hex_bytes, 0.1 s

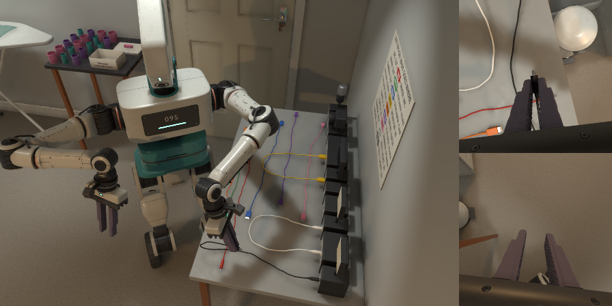R -414 987 716, -13 96 -26, -89 0 45, 30. L -6 1040 684, 27 96 -9, -32 0 -95, 11. Base. Camera 1159, -1 68 74, 100 2 0

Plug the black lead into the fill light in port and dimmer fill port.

800800800800800800C318EC7A087580C7F97F4FFF800800800
